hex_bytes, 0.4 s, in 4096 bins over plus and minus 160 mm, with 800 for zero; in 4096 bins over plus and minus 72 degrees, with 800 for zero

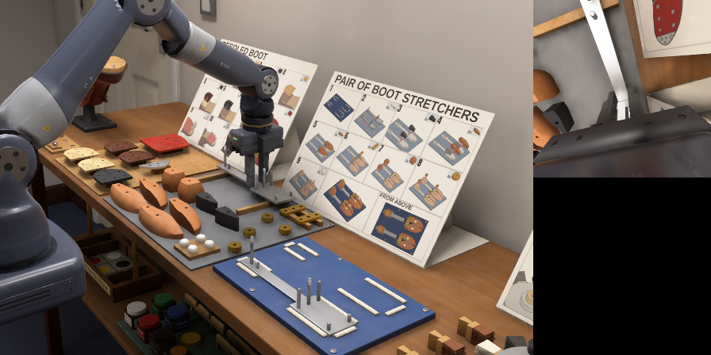R -13 545 1394, 0 100 0, 81 0 58, 21. Base. Camera 577, 1 36 93, 100 -2 0

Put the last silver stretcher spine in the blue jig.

454714765800800800FFF800800800
